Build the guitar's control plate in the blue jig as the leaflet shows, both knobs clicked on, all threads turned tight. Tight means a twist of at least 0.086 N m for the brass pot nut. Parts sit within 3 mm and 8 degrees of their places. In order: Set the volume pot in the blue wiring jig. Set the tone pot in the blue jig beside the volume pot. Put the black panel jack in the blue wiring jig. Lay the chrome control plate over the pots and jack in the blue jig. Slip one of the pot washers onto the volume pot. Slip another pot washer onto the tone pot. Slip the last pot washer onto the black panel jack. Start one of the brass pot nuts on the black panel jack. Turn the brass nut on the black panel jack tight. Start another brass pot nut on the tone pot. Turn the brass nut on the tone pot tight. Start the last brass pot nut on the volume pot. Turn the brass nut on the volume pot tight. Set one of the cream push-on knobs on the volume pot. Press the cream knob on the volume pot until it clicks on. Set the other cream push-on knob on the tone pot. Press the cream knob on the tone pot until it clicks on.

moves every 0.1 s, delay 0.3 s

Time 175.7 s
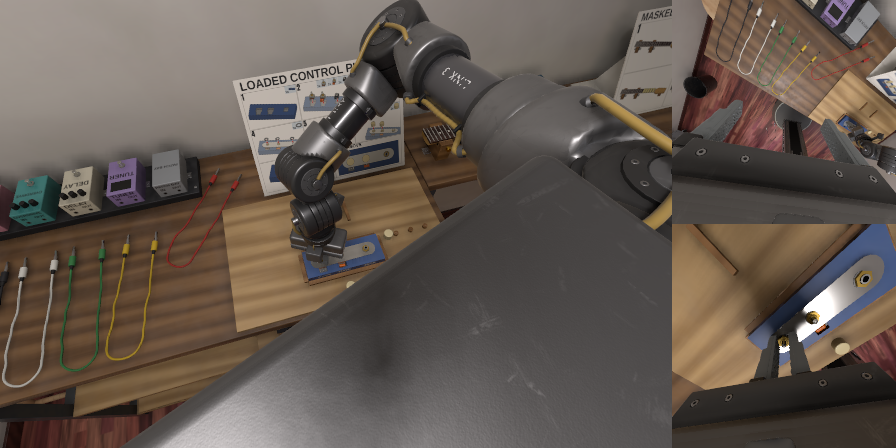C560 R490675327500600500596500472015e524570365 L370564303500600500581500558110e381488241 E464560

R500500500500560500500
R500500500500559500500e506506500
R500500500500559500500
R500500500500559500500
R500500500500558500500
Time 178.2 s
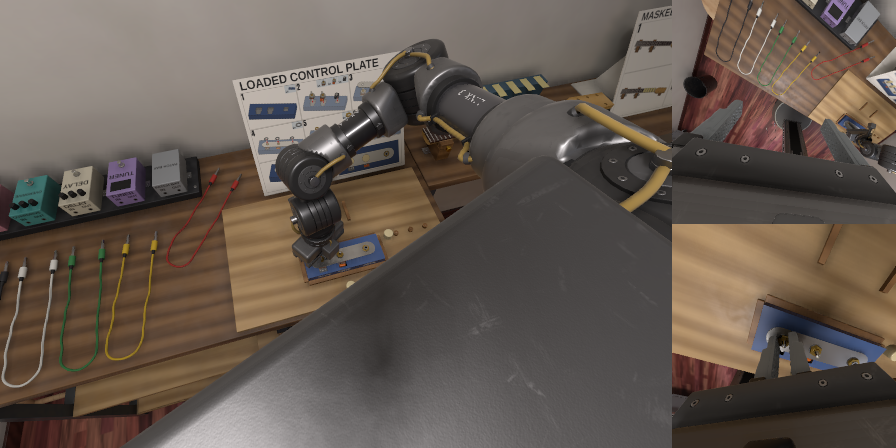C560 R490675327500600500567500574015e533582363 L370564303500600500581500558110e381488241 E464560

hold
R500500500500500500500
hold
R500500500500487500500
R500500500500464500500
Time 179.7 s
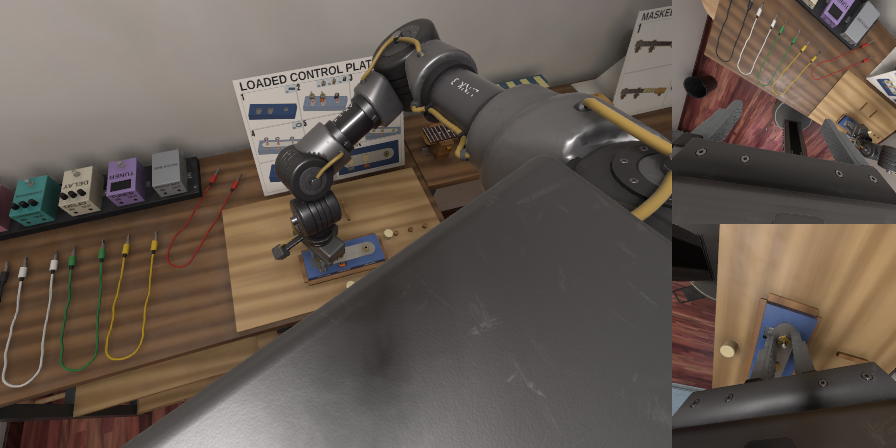C560 R490675327500600500415500552022e529575364 L370563303500600500581500558110e381488241 E464560

R500499500500441500500
R500500500500441500500e492491500
R500500500500441500500
R500500500500441500500e498498500
R500500500500440500500
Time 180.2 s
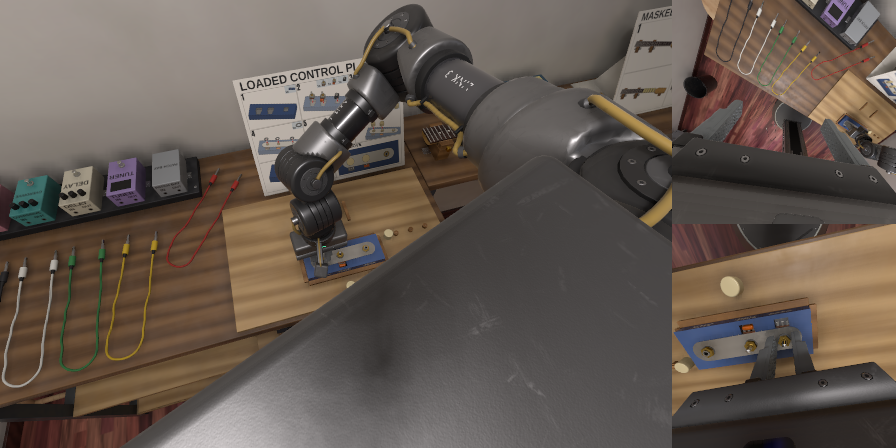C560 R490675327500600500415500448022e525571365 L370564303500600500581500558110e381488241 E464560

R500500500500441500500
R500499500500441500500e502502500
R500499500500441500500
R501500500500441500500
R500500500500440500500e500500500
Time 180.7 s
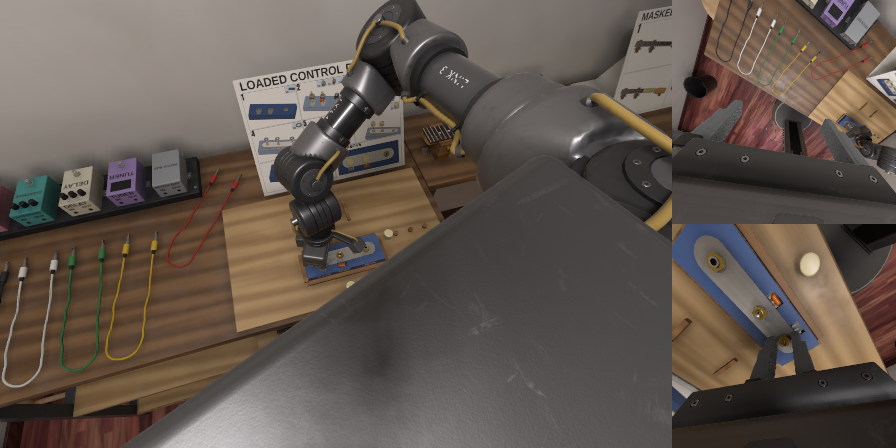C560 R490675327500600500507500400022e523569365 L370564303500600500581500558110e381488241 E464560

R500500500499441500500
R500500500499441500500
R500500500500454500500
R500500500500478500500
R500500500500494500500
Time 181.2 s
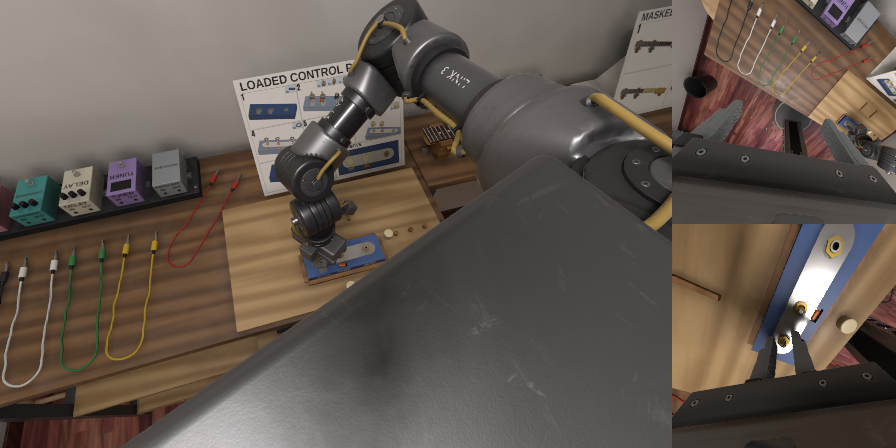C560 R491675327500600500587500450022e524569365 L370564303500600500581500558110e381488241 E464560

hold
hold
R500500499500500500490
hold
hold
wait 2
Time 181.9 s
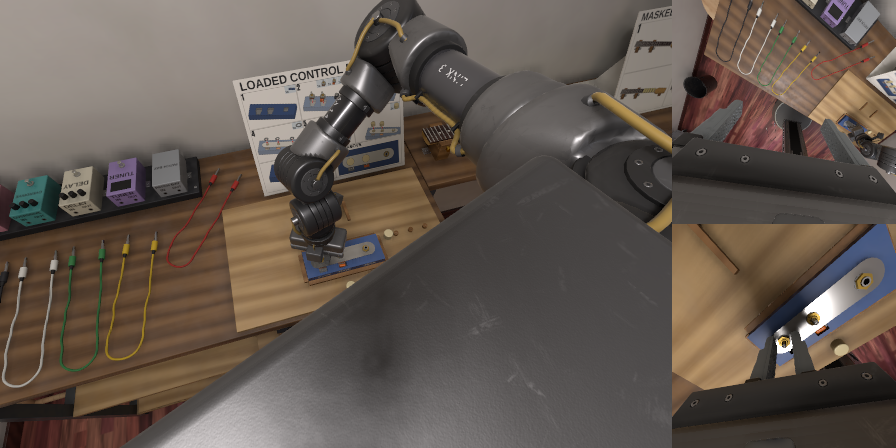C560 R490675327500600500598500480022e522568365 L370564303500600500581500558110e381488241 E464560

hold
R500499500500514500500
R500499500500537500500
R500500500500553500500
R500500500500558500500
R500500500500559500500
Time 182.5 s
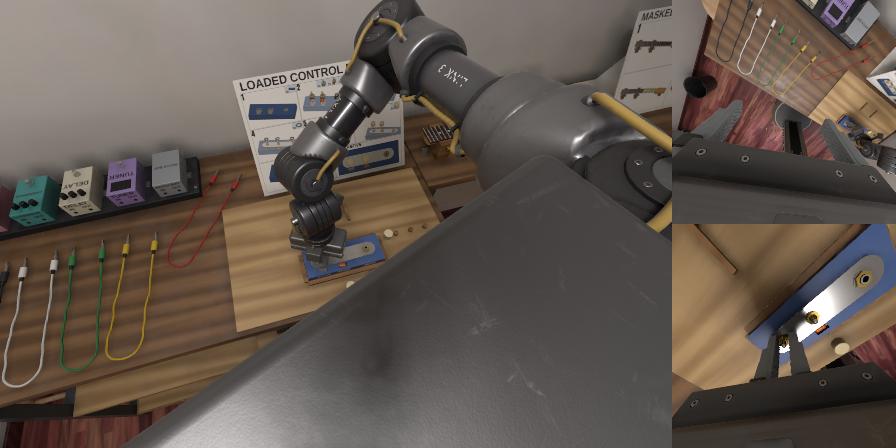C560 R490675327500600500596500472015e522568365 L370564303500600500581500558110e381488241 E464560

R500500500500560500500
R500500500501560500500
R500500500501559500500e505506500
R500500500500559500500
R500500500500559500500
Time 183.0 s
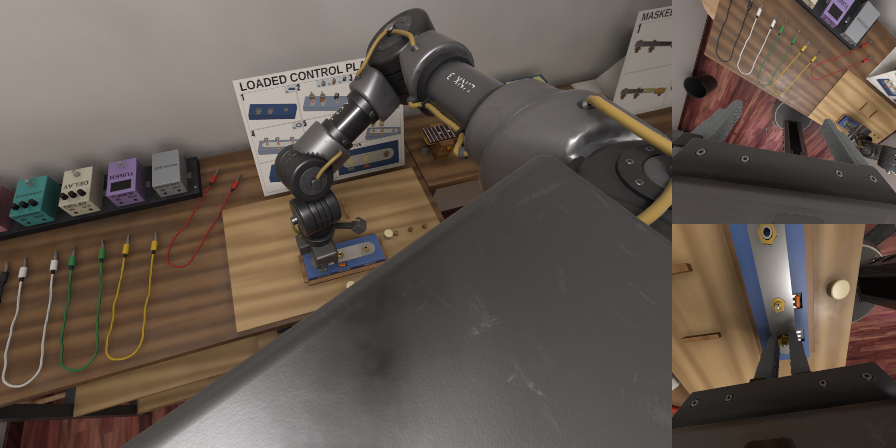C560 R490675327500600500525499403015e527573365 L370564303500600500581500558110e381488241 E464560

R500499500500559500500
R500500500500559500500
R500500500500560500500e504505499
R500500500500559500500
R500500500500559500500
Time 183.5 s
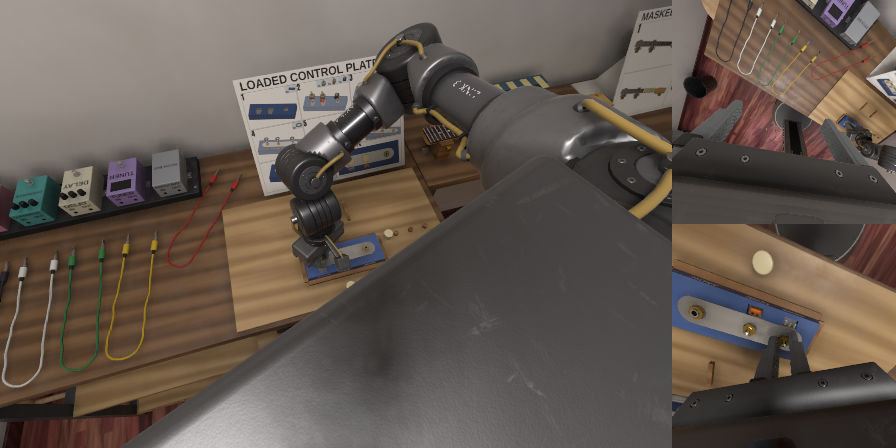C560 R490675327500600500426500433015e531578364 L370564303500600500581500558110e381488241 E464560

R500500499500559500500
R500499500500559500500
R500500500500560500500e497497500
R500500500500559499500
R500499500500560499500e499500500
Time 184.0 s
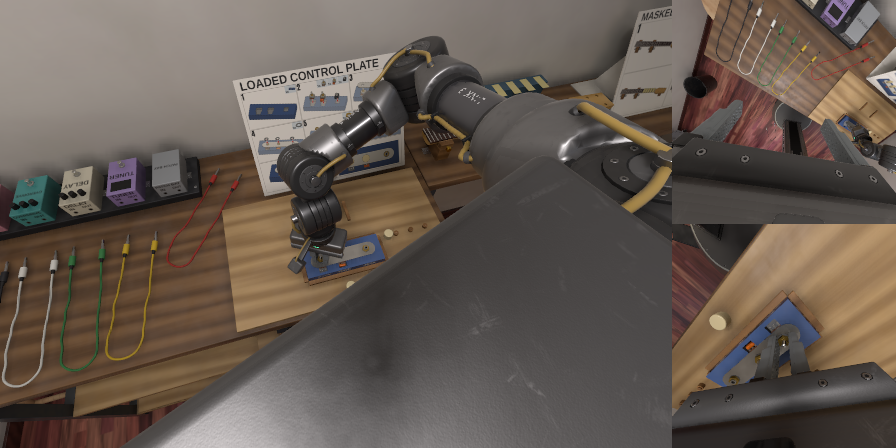C560 R490675327500600500411500545015e534583363 L370564303500600500581500558110e381488241 E464560

R500500499500559500500e500501500
R500500500500559500500e497496501
R500499500500559500500
R500500500500559500500
R500500499500546500500
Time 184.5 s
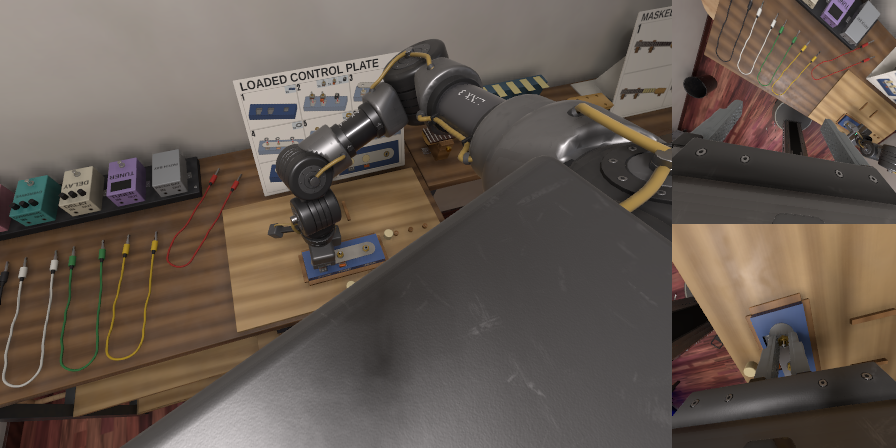C560 R491675327500600500499500600015e533581363 L370564303500600500581500558110e382488241 E464560

R500500500500523500500
hold
hold
R500499500500499500507
hold
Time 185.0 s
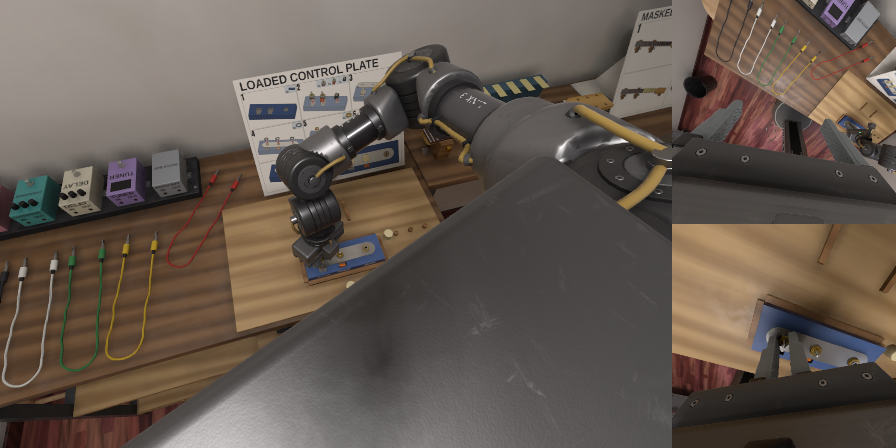C560 R490675327500600500567500574015e534584362 L370564303500600500581500558110e381488241 E464560

hold
hold
R500500500500496500500e498497501
R500500500500476500500e497494502
R500500499500454500500
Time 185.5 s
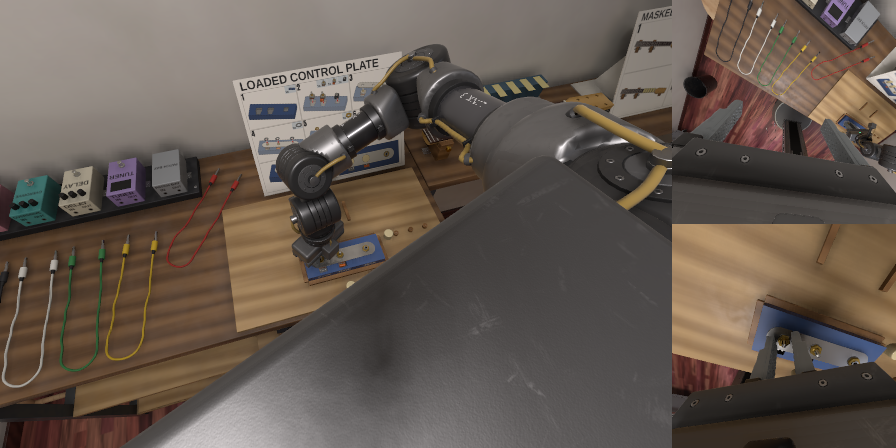C560 R490675327500600500567500574022e535584362 L370564303500600500581500558110e381488241 E464560

R500500500500443500500
R500500500500442500500e495492503
R500500500500441500500
R500499500500441500500
R500499500500441500500e495491502
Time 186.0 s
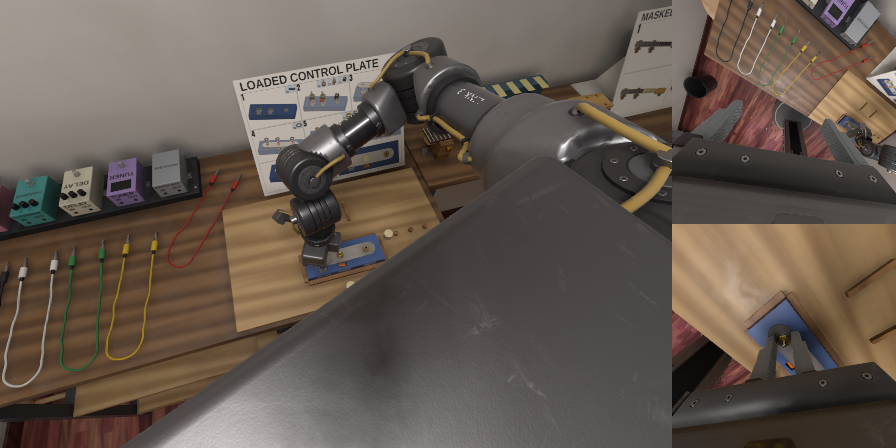C560 R490675327500600500495500600022e532581363 L370564303500600500581500558110e381488241 E464560

R501500499500441500500
R500500500500441500500
R500500500500441500500e494491502
R500500500500440500500
R500500500500441500500
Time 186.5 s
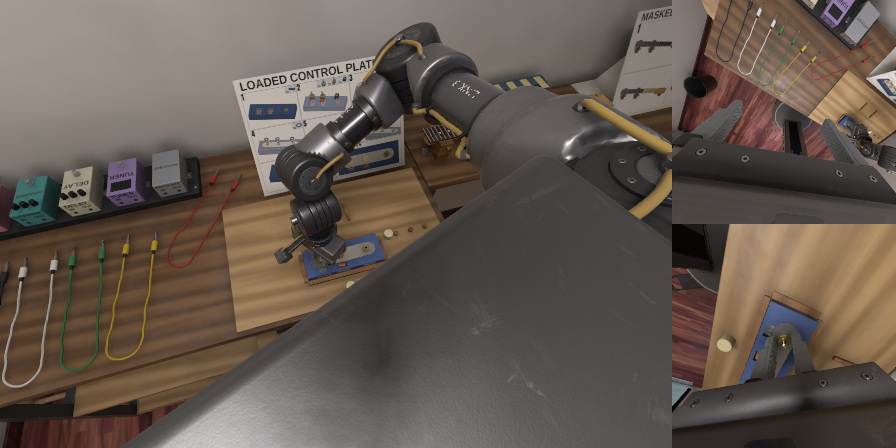C560 R491675327500600500410500543022e530577364 L370564303500600500581500558110e381488241 E464560

R500500500500442500500e494490502
R500499500500442500500
R500499500500441500500
R500500500500440500500e493492500
R500500500500440500500
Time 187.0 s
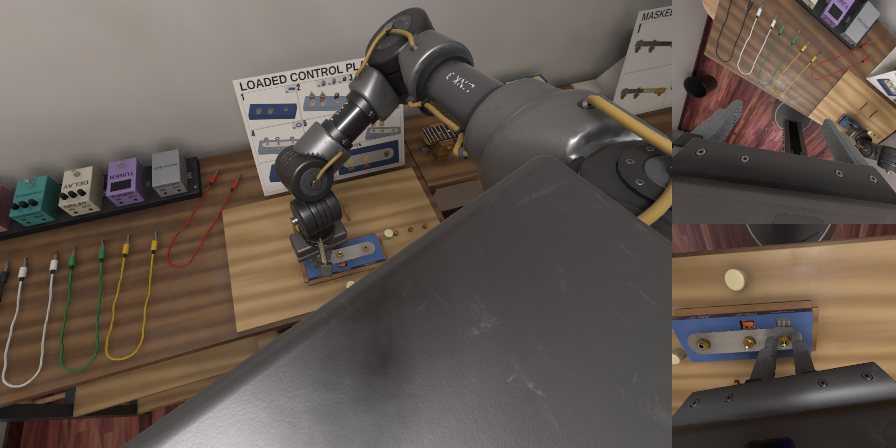C560 R491675327500600500421500439022e526572365 L370564303500600500581500558110e381488241 E464560

R500500500500441500500e501499501
R500499500500441500500
R501500500500441500500e502502500
R500500500500441500500e502502500
R500500500500441500500
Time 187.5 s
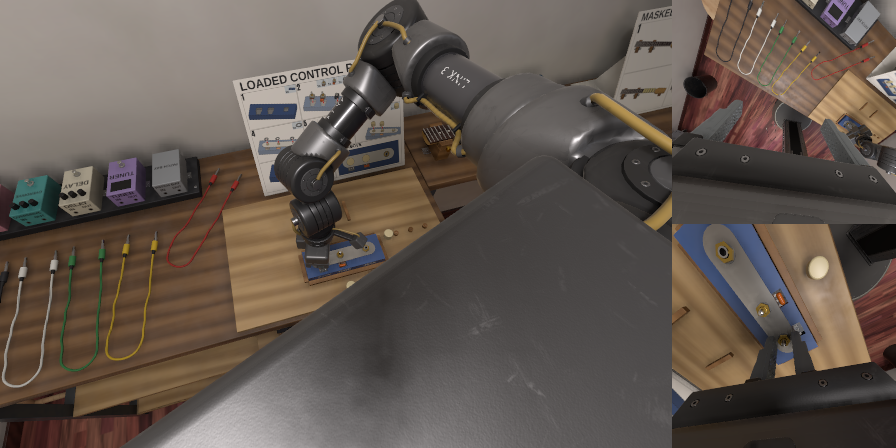C560 R491675327500600500517500402022e524569365 L370564303500600500581500558110e382488241 E464560

R500499500500441500500e499498500
R500500499500445500500e502502500
R500500499500465500500
R500500500500487500500
hold
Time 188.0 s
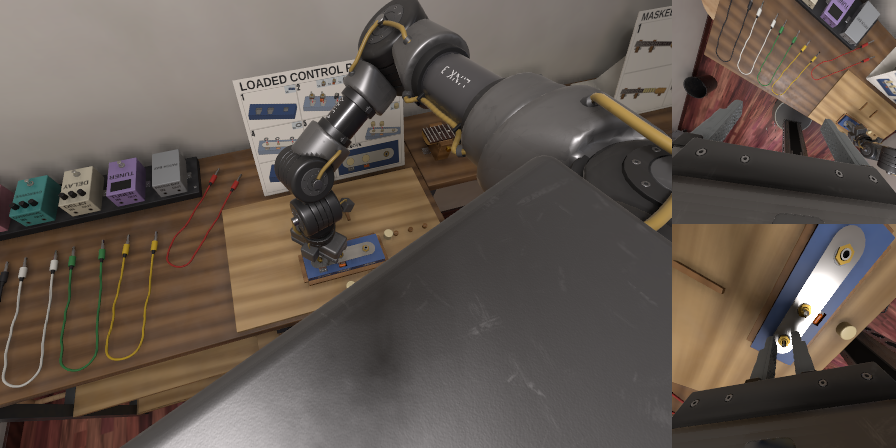C560 R491675327500600500595501468022e524570365 L370564303500600500581500558110e382488241 E464560

hold
R500500500500500500490
hold
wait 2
R500499500500504500500
R500500500500525500500
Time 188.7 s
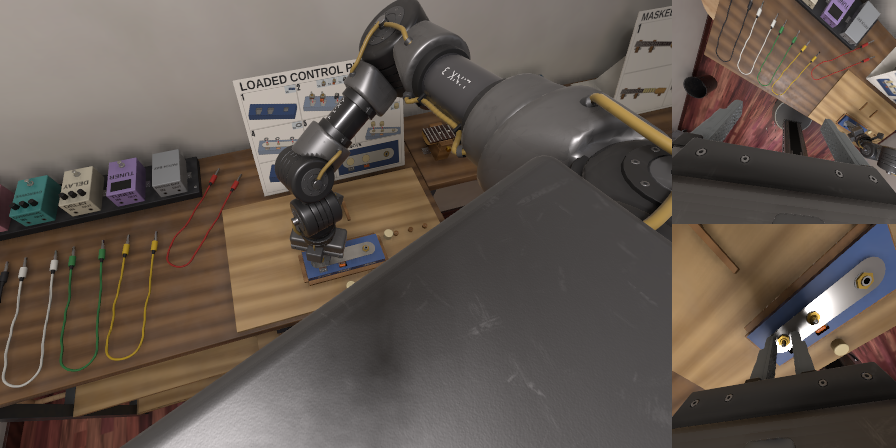C560 R490675327500600500598501480021e524570365 L370564303500600500581500558110e381488241 E464560

R500500500500547500500
R500500500500557500500
R500500500500559500500
R500500500500558500500
R500500500500559500500
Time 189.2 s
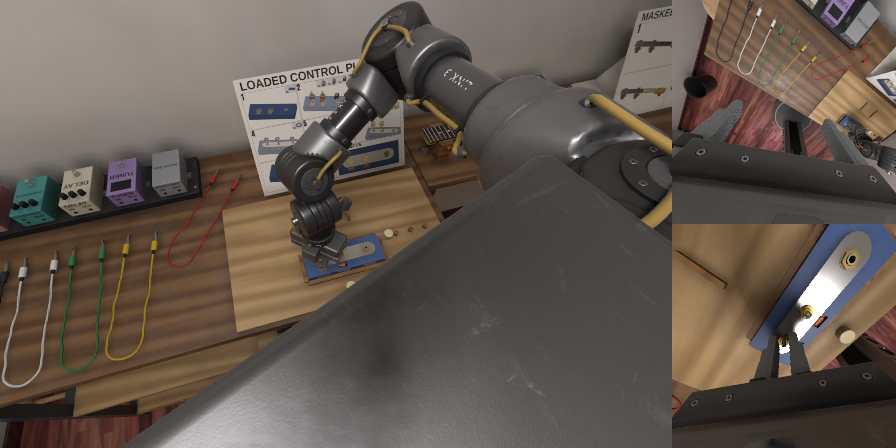C560 R490675327500600500579500438015e526572365 L370564303500600500581500558110e381488241 E464560

R500500500500560500500e506506500
R500500500500560500500
R500500500500558500500
R500500500500559500500
R500500499500559500500
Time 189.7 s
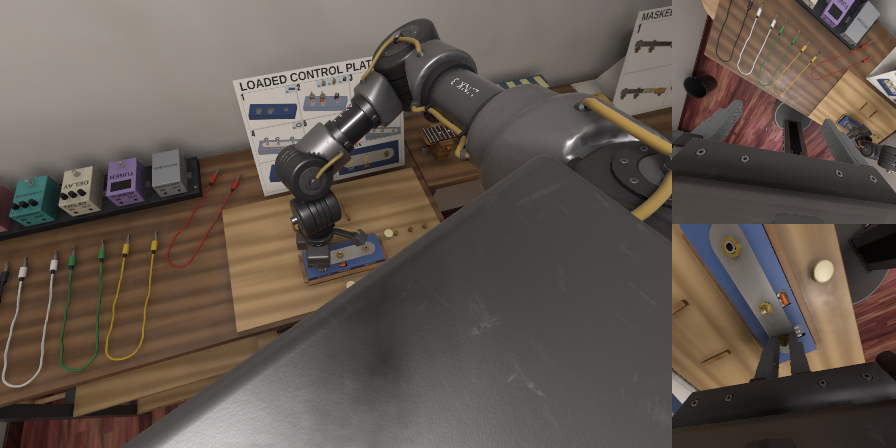C560 R490675327500600500482500402015e530577364 L370564303500600500581500558110e381488241 E464560

R500500499500559500500e504506499
R500500499500559500500
R500500500500559500500
R500500500500560500500e503505498
R500500500500560500500e497495501
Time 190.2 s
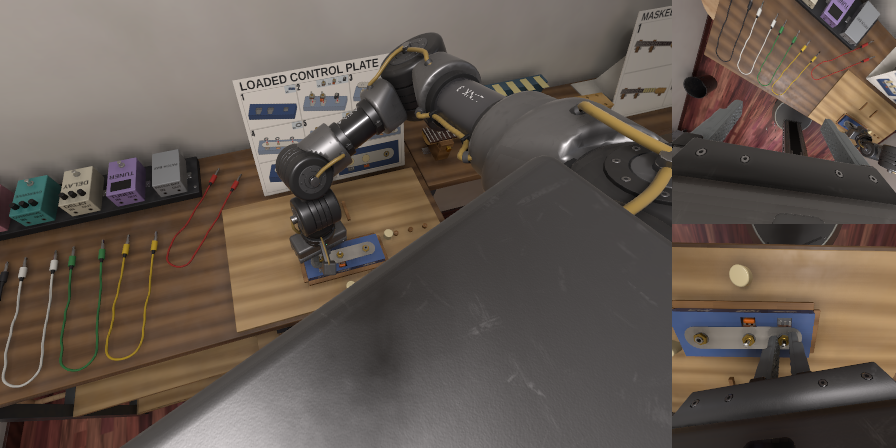C560 R490675327500600500405500470015e533581363 L370563303500600500581500558110e381488241 E464560

R500500500500560500500
R500500500500559500500
R500500500500558500500e499499500
R500500500500560500500e496495501
R500500500500560500500
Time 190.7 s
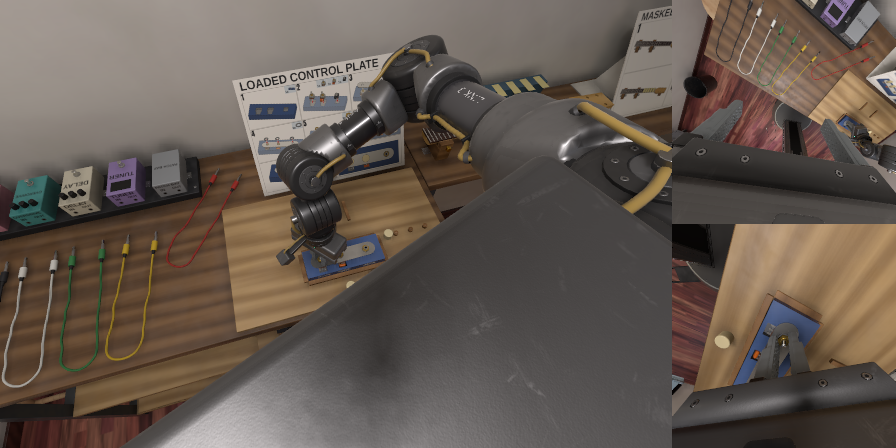C560 R491675327500600500430500571015e534582363 L370564303500600500581500558110e381488241 E464560

R500500499500560500500
R500500500500559500500e502505498
R500500500500555500500e497496501
R500500500500536500500
hold
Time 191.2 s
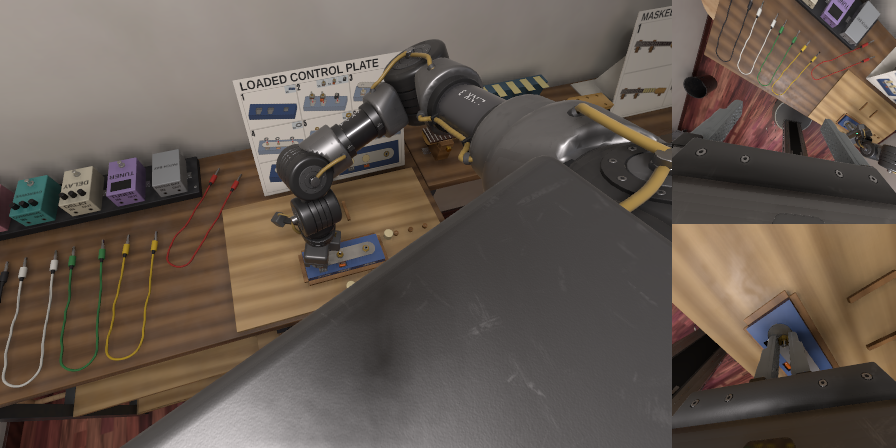C560 R491675327500600500520500598015e534583363 L370564303500600500581500558110e382488241 E464560

hold
hold
R500500500500500500507
hold
hold
hold
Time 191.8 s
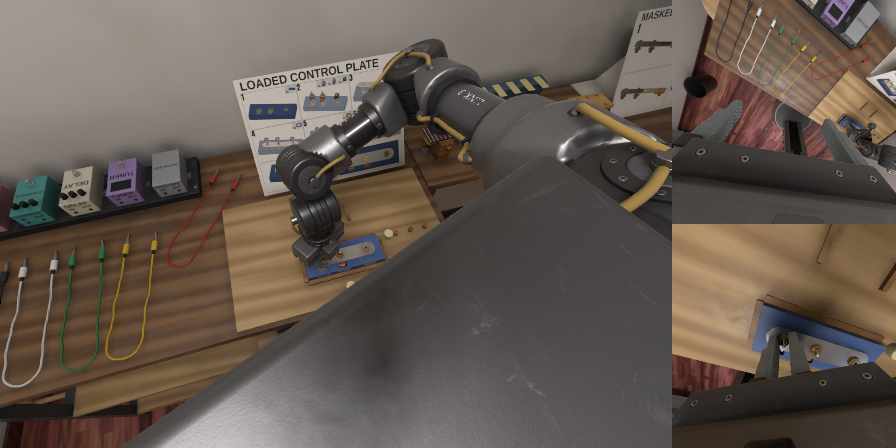C560 R491675327500600500567500574015e533582363 L370564303500600500581500558110e381488241 E464560

R500499500500496500500
R500499500500476500500
R500500500500454500500e496492503
R500500499500443500500
R500500499500441500500
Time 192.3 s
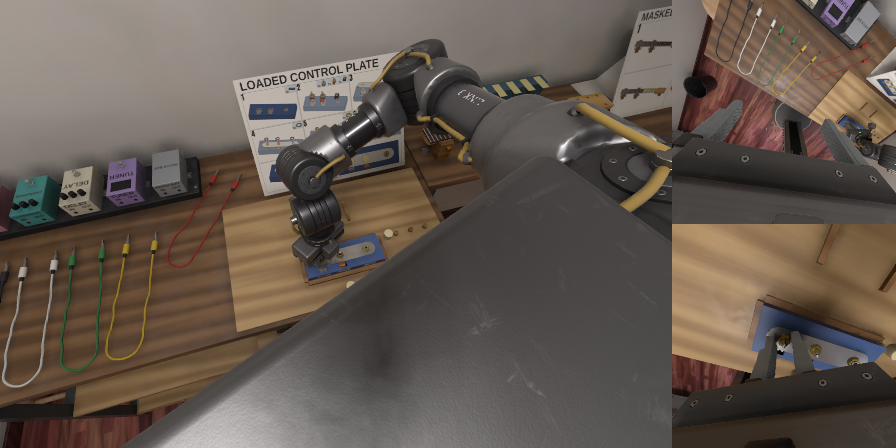C560 R490675327500600500562500578022e533582363 L370564303500600500581500558110e381488241 E464560

R500500500500441500500e495491502
R500500500500441500500
R500499500500440500500
R500500500500441500500e494491502
R500500500500441500500
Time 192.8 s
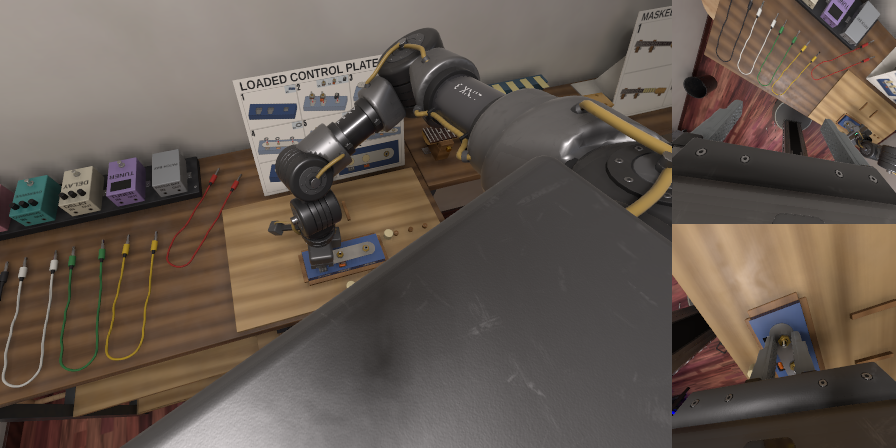C560 R490675327500600500463500593022e530577364 L370564303500600500581500558110e381488241 E464560

R500499500500441500500
R500500500500441500500
R500500500500441500500e492490501
R500500500500441500500
R500499500500441500500
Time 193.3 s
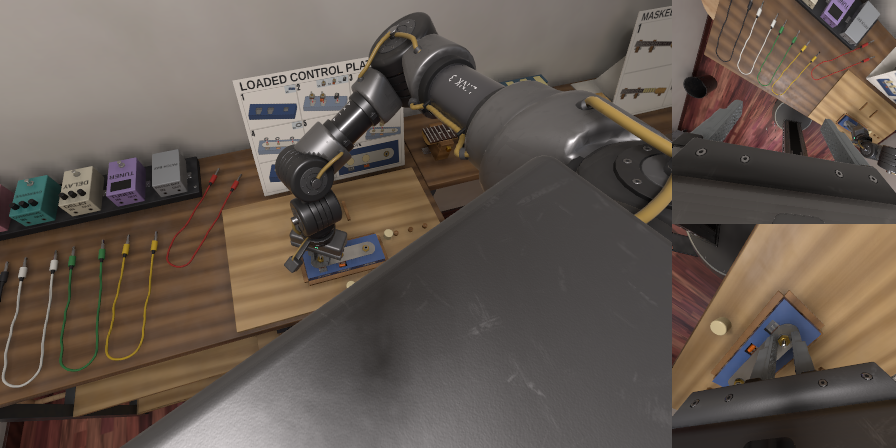C560 R491675327500600500401500510022e527573365 L370564303500600500581500558110e381488241 E464560

R500500500500441500500
R500500499500440500500e499499500
R500500500500441500500
R501500500500441500500
R500499500500441500500e501501500
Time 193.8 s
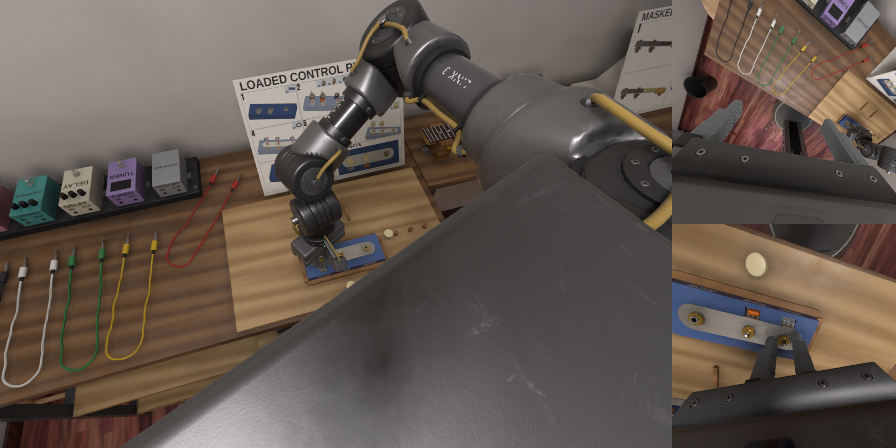C560 R490675327500600500436500423022e524569365 L370563303500600500581500558110e382488241 E464560

R500499500500440500500
R500500500500440500500e501501500
R500500500500441500500e502502500
R500500500500441500500
R501500500500445500500
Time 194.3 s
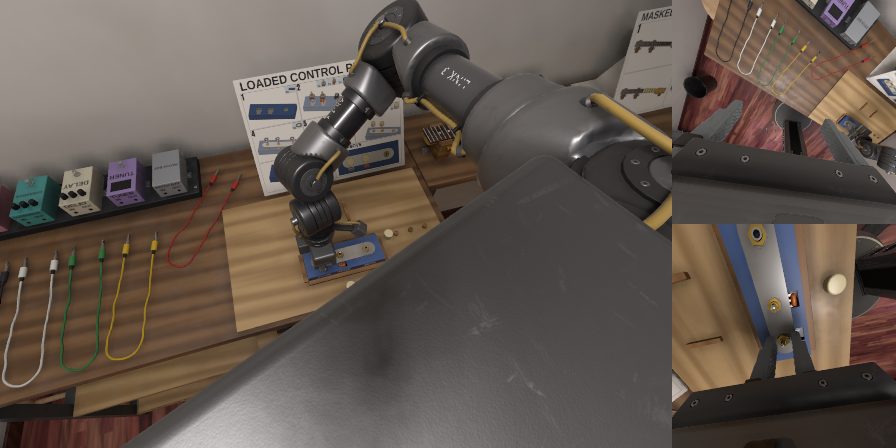C560 R490675327500600500539500408022e524569365 L370564303500600500581500558110e381488241 E464560

R500500500500464500500
hold
hold
hold
R501500500500500500495
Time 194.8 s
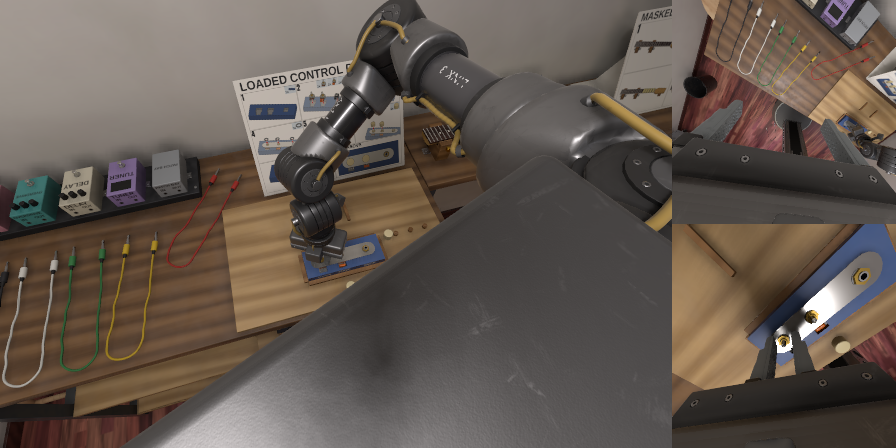C560 R490675327500600500598500479022e523569365 L370564303500600500581500558110e381489241 E464560

hold
hold
hold
hold
R500500500500500500495
hold
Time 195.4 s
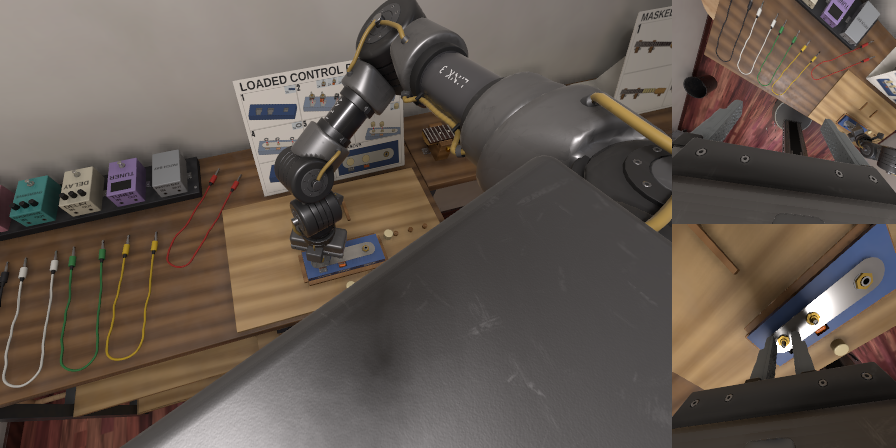C560 R491675327500600500598500479022e523569365 L370564303500600500581500558110e381489241 E464560

hold
R500500500500504500500
R500500500500524500496
R500500500500546500505
R500500500500557500500e506507500
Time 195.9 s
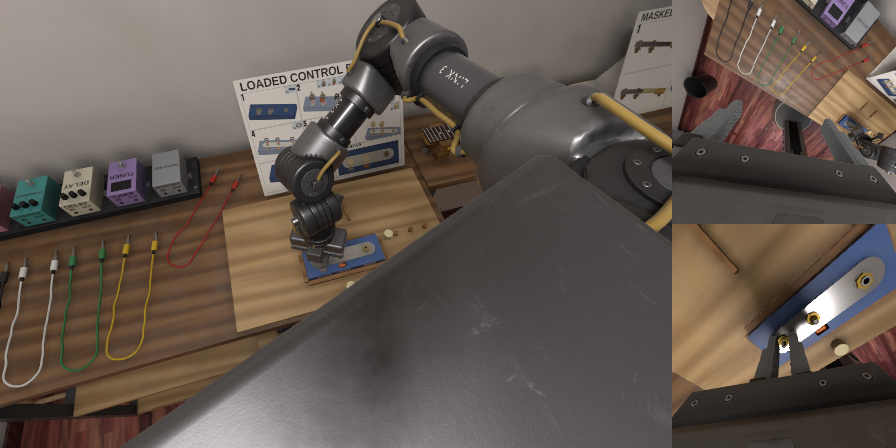C560 R490675327500600500598500479015e523569365 L370564303500600500581500558110e381489241 E464560

R500500500500558500500
R500500500500558500500
R500500500500559500500
R500500500500559500500
R500500499500559500500e505507499
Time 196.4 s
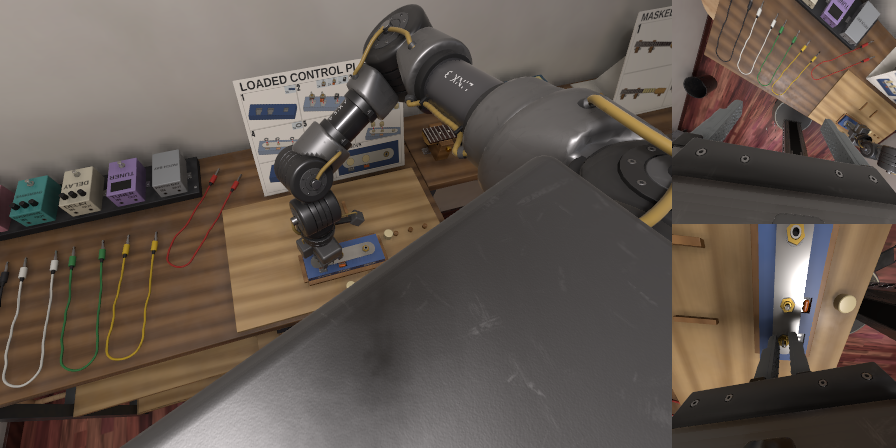C560 R491675327500600500537500407014e526573365 L370564303500600500581500558110e381488241 E464560

R500500499501559500500
R500500500501559500500
R500500500500559500500
R500500500500558500500e506506500
R500500500500558500500
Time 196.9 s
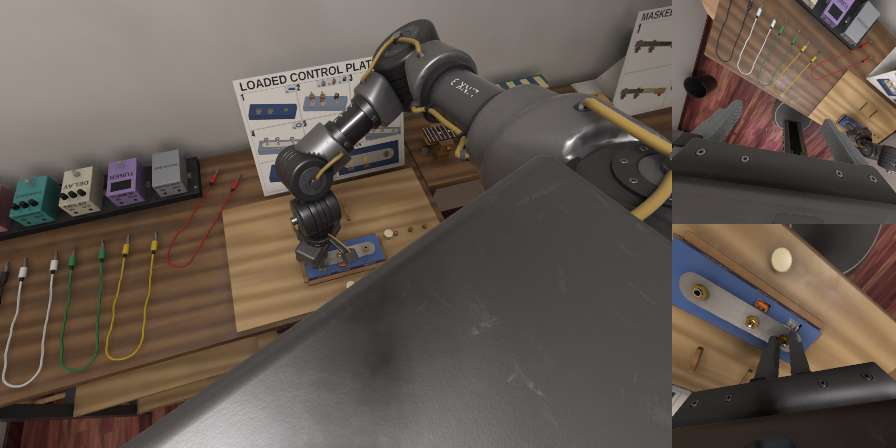C560 R491675327500600500443500418014e529576364 L370564303500600500581500558110e381488241 E464560

R500500500500559500500
R500500500500559500500
R500500500500559500500e503506498
R500500500500559500500
R500500500500559500500e497497500
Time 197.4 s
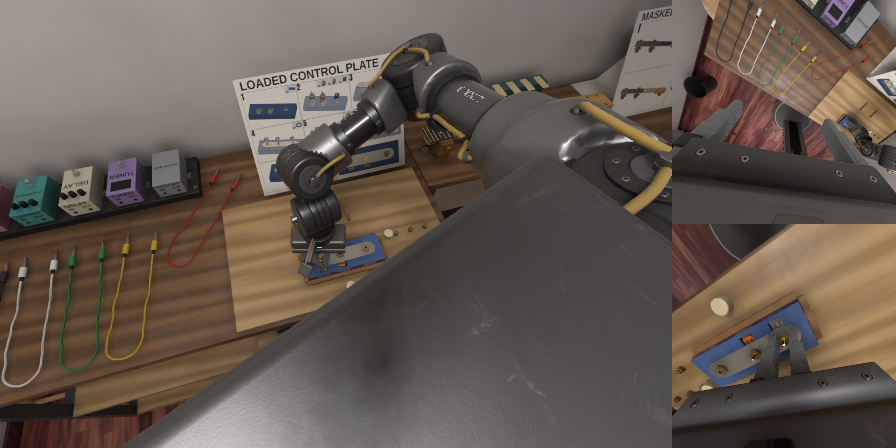C560 R490675327500600500401500511014e533580363 L370563303500600500581500558110e381488241 E464560

R500500500500559500500
R500500500500555500500
R500500500500535500500
R500500500500513500500
hold
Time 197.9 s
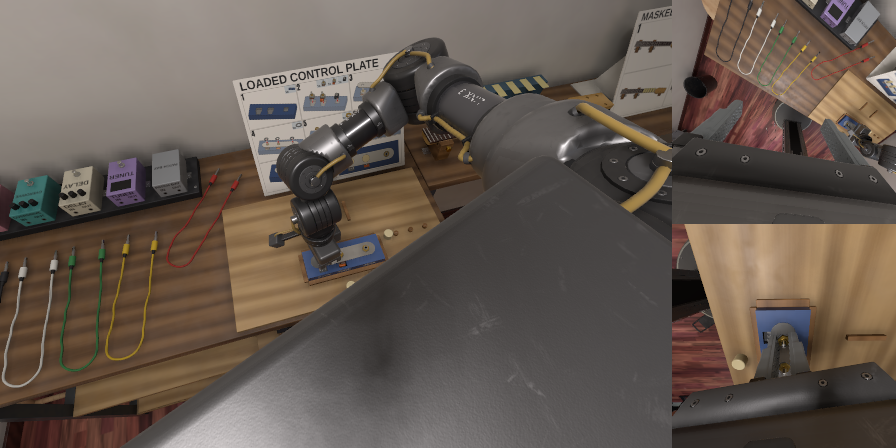C560 R490675327500600500462500593014e534582363 L370564303500600500581500558110e381488241 E464560

hold
R500500499500516500500e498497501
R500500499500529500500e494492502
R500500500500522500500
hold
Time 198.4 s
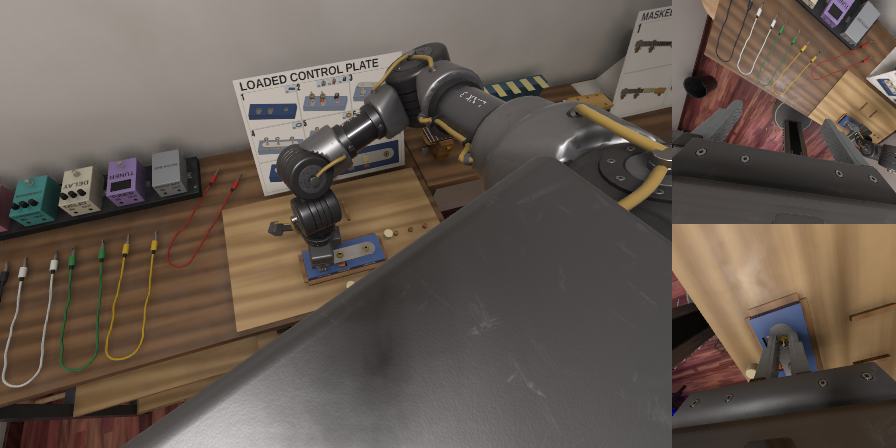C560 R490675327500600500485500599014e534583363 L370564303500600500581500558110e381488241 E464560

hold
hold
R500500500500515500500
R500500500500528500500e501501500
R500499500500522500500
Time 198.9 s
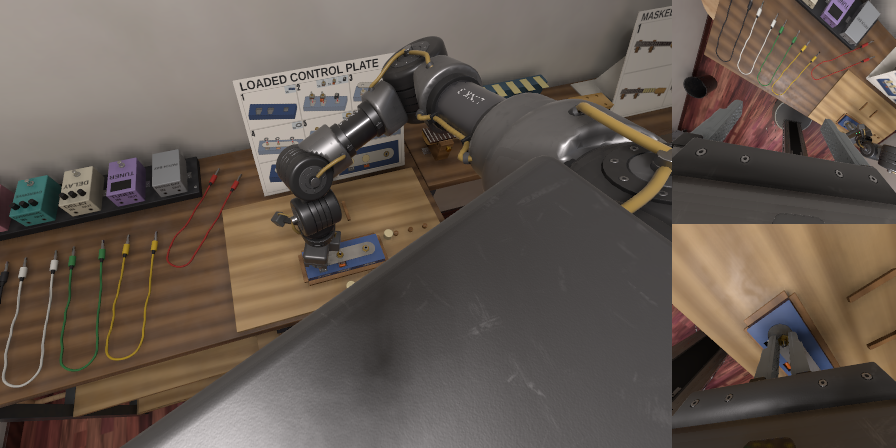C560 R490675327500600500511500599014e533581363 L370564303500600500581500558110e381488241 E464560

R500499500500509500500
hold
hold
R500500499500515500500
R500500499500528500500
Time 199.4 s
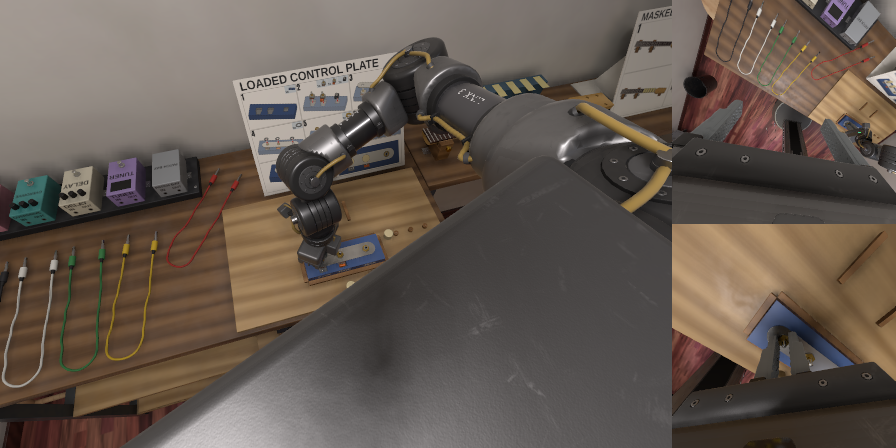C560 R490675327500600500538500593014e533582363 L370564303500600500581500558110e381488241 E464560

R500500500500521500500
R500500500500508500500
hold
hold
R500499499499500500510
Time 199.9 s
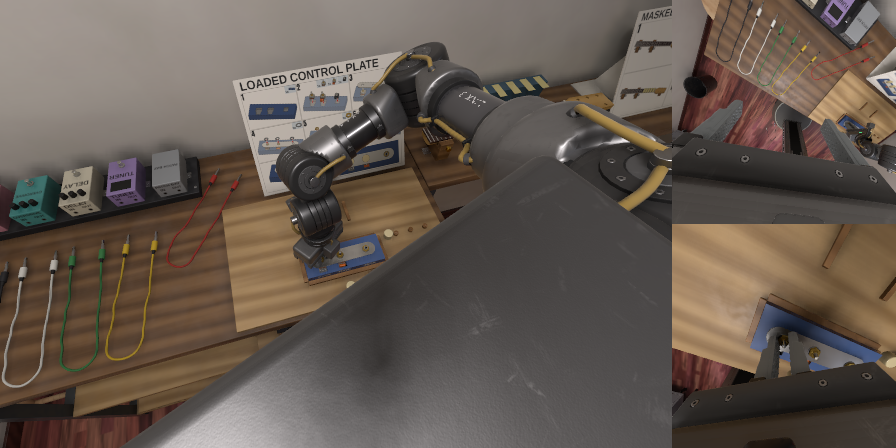C560 R490675327500600500561500579014e534583363 L370564303500600500581500558110e381488241 E464560

R500499499499500500507
R500500500
hold
hold
hold
hold
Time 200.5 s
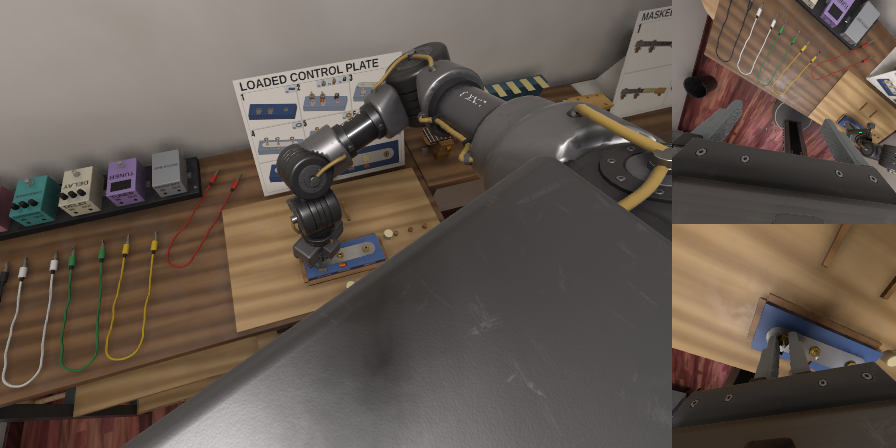C560 R490675327500600500561500579014e534583363 L370564303500600500581500558110e381488241 E464560

hold
R500500500500496500500
R500500500500477500500
R500499500501456500500e494493502
R500499500501446500500
R500499500500443500500
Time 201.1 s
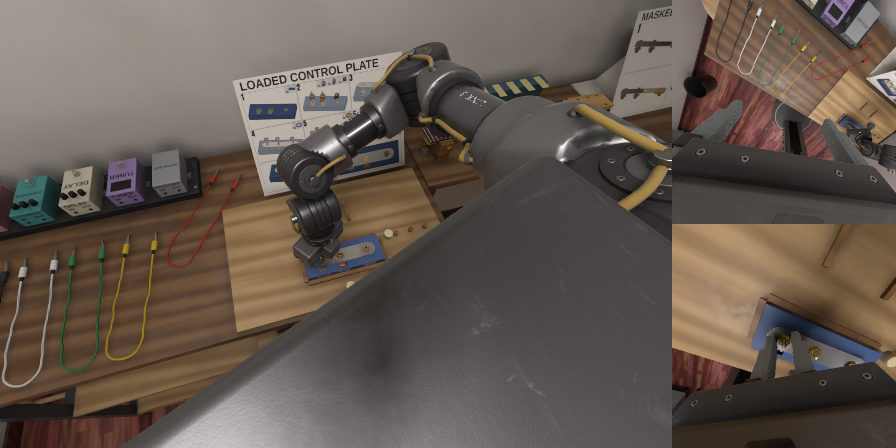C560 R490675327500600500556501583021e534583363 L370564303500600500581500558110e381488241 E464560

R500500499500443500500e495492502
R500500500500444500500
R500500500500444500500
R500500500500444500500e494491502
R500500500500443500500
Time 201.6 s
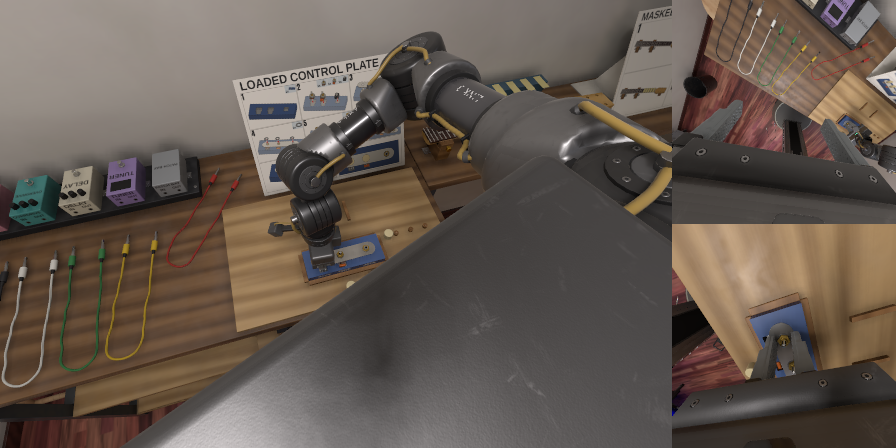C560 R491675327500600500471500596021e532579364 L370563303500600500581500558110e382488241 E464560

R500500500500443500500
R500500500500444500500
R500499500500443500500e493490501
R501500500500444500500
R500500500500443500500
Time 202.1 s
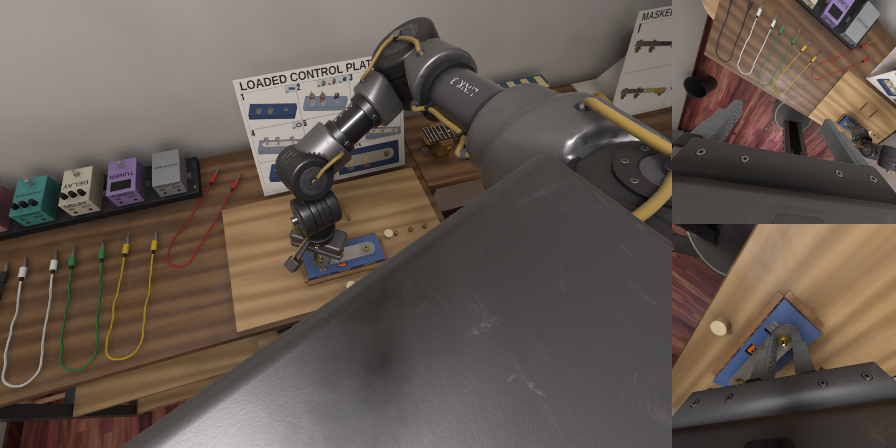C560 R490675327500600500401500512021e528575364 L370563303500600500581500558110e382488241 E464560

R500500500500444500500e492490501
R500499500500443500500
R500499500500444500500
R500500500500443500500e502502500
R500500500500443500500
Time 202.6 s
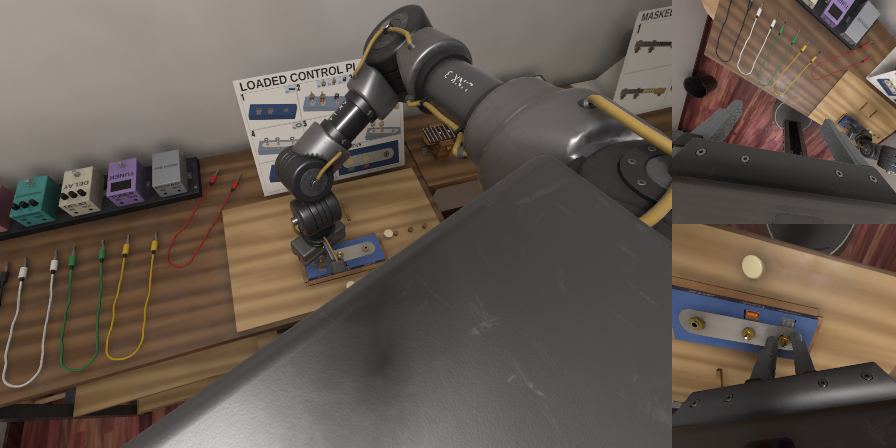C560 R490675327500600500432500427021e525571365 L370564303500600500581500558110e381488241 E464560

R501500500500447500500
R500500500500466500500
R500500500500488500500
R500500500500498500500
hold
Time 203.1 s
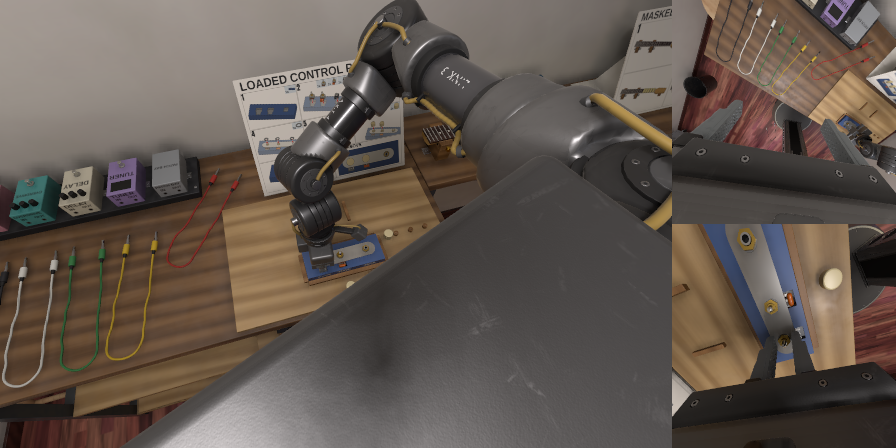C560 R490675327500600500533500406021e523569365 L370564303500600500581500558110e381488241 E464560

hold
R501500500500500500495
hold
R500500499
R500500499500500500495
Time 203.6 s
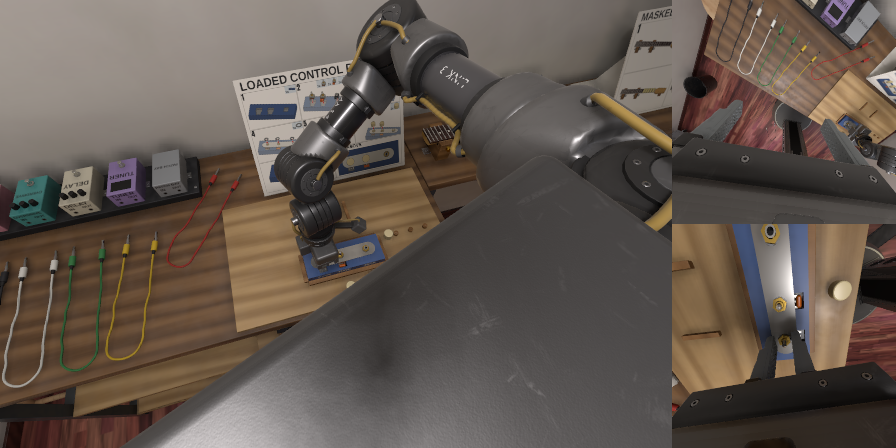C560 R490675327500600500538500407021e523569365 L370564303500600500581500558110e381488241 E464560

hold
hold
R500500500500503500500
R500500500500515500496
R500500500500528500505
R500500500500534500500
